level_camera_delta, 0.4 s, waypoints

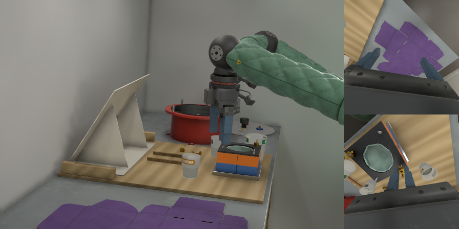R 196 436 1783, 0 100 0, -48 0 -87, 16. L 144 342 1426, 0 100 0, 19 0 -98, 110. Base. Camera 576, 1 21 98, 100 -7 0

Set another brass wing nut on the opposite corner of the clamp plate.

R500508500500500500484 L500500501500500500500 B500500500
